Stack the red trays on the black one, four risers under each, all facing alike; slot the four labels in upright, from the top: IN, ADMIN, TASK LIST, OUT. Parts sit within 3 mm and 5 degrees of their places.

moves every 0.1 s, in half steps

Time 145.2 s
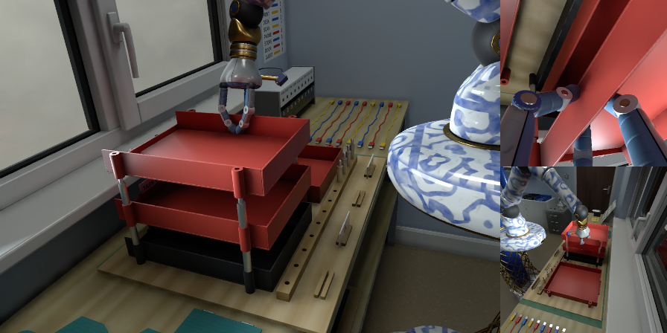C525 R486575458485592465461462416000t500488645i504501645m495502645e553468448

R501508498
R501506498
R502506501
R502508501
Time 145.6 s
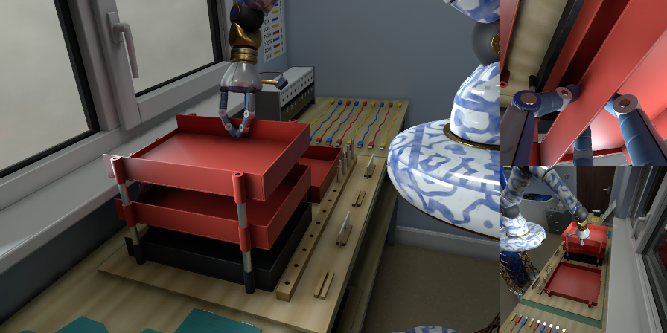C525 R486577458485592465461462416000t500488645i504501645m495502645e552469449

hold
hold
R500498500
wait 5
R500500500500500500500t500526483i468482468m532483469
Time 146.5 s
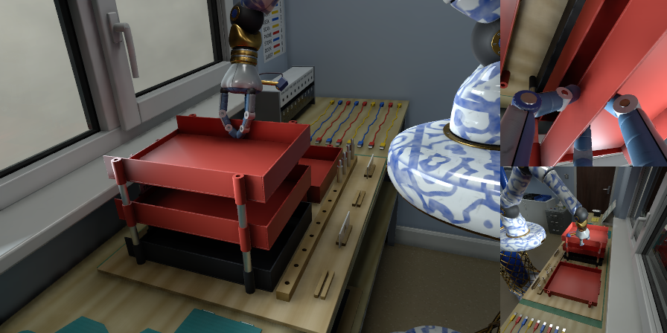C525 R486577458485592465461462416000t500488645i504501645m495502645e552469449

Rt500516491i481490483m519490484
Rt500502499i500501497m500501497
Rt500496502i509506501m492506501
Ri510506502m490506502
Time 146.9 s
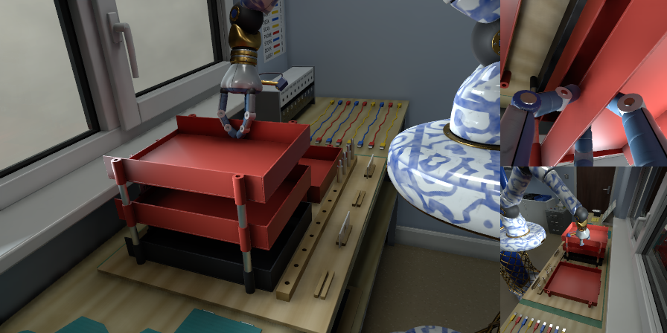C525 R486577458485593466461463416002t500487645i506504645m494504645e552469449

Rt500496502i510505502m491505502
R501490498t500493501i507504501m492504501
R500466500t500490500i509505500m492505500
R506442501500502500500t500487500i511507500m489506500
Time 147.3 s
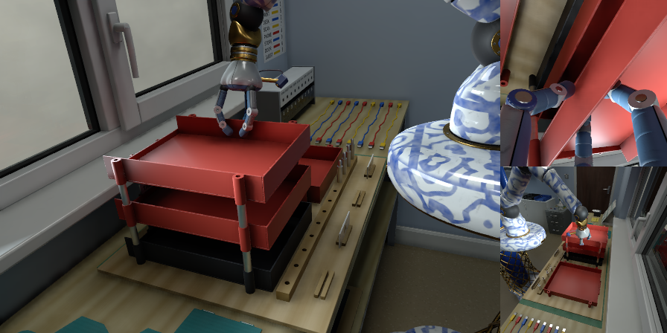C525 R486574458485592465461462416025t500479647i517510647m482510646e553468448

R515424506500506500500t500485500i514508500m486508500
R533436512501514498500t500483500i516509500m484509500
R559474522500526496500t500482500i516509500m484509500
R577506530500532496500t500482500i517509500m483509500
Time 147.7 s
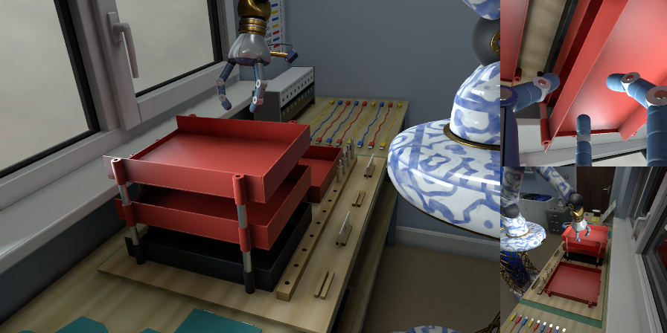C525 R493563461482593467451463421064t500459647i534520647m466520647e562460444

R584516534500534496500t500482500i517510500m483510500
R584520534500536496500t500482500i517510500m483510500
R581524532502536497500
R579528531503536495500
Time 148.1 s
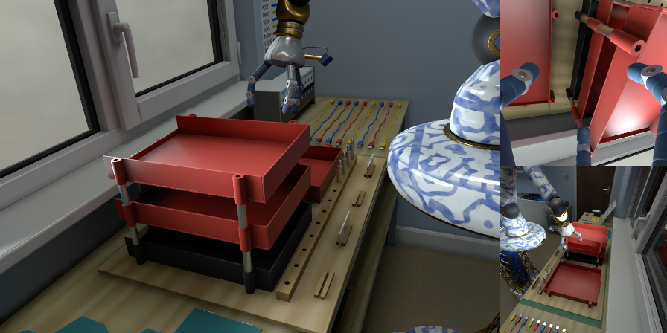C525 R511567468476593474431465437108t500438647i554531647m446531647e571455443

R577532530501536494500
R576538529501536494500
R574544528503534495500
R572548527503534495500
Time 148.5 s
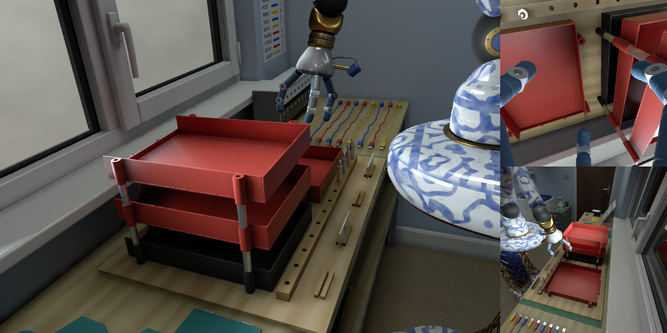C525 R528575475474595481416468457113t500436647i556532647m444532647e576454445

R570550526501536494500
R570550526501536494500
R569552528503536495500
R569552528503536495500
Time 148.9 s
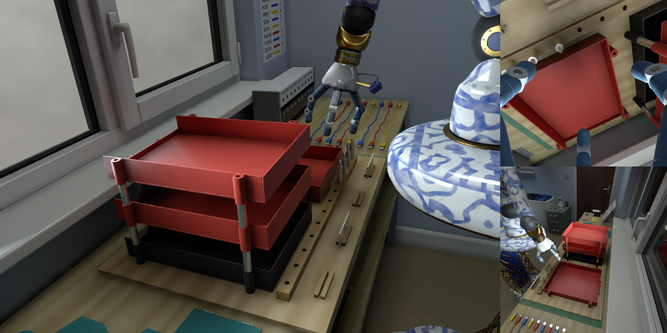C525 R541585480473596488407471478113t500436647i556532647m444532647e578456451

R570552526503536495500e506518542
R570552526503536495500
R570552526501536494500
R569552528501536494500
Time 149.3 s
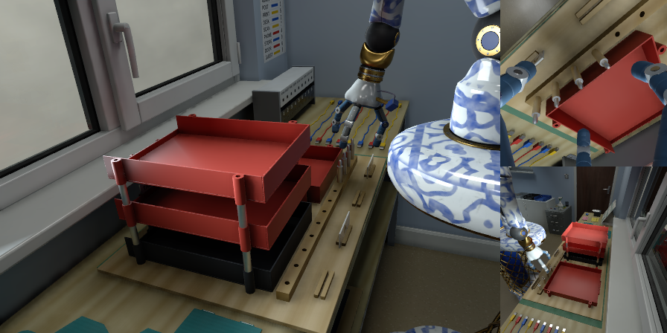C525 R558598487475597498403475507113t500436647i556532647m444532647e581460462

R569552528503536495500
R569550525502534497500e555534561
R568548522502534497500e515536547
R556544523502530497500e472536533
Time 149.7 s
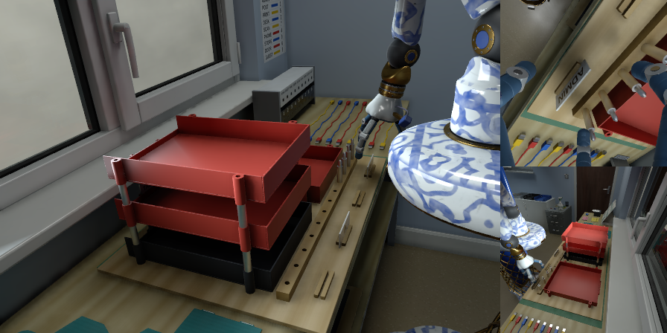C525 R573609492478597505408478532113t500436647i556532647m444532647e590468475

R538538519502520497500e450536523
R521526512502510497500e455528514
R509512505e476512505
hold
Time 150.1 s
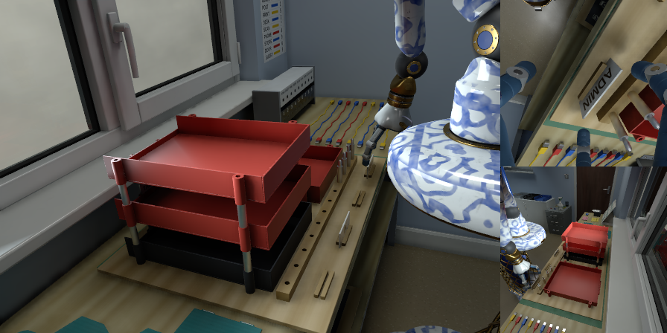C525 R578615495481598507411479541113t500436647i556532647m444532647e582474479

hold
R499498502
hold
hold
